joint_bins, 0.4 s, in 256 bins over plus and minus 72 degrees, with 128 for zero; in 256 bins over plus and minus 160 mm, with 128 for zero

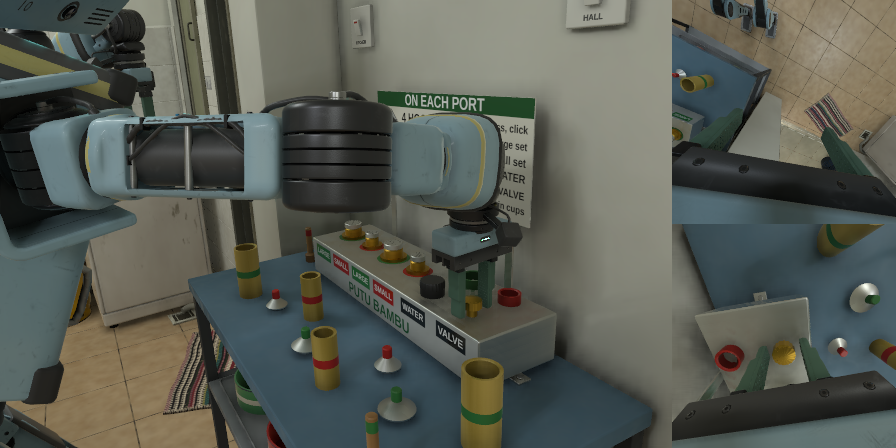R joints 120 68 -107 87 -88 78 118, 503 -488 106, 0 0 -100, -98 18 0, 43. L joints 141 66 -85 124 -64 108 -117, 362 300 347, 0 1 -100, 0 100 1, 110. Torso joints 423. Base. Camera -90 -898 463, 61 73 -30, 75 -66 -7

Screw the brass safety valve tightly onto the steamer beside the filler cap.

127 128 129 128 128 128 57 99 128 128 128 128 128 128 128 255 129 128 128 128
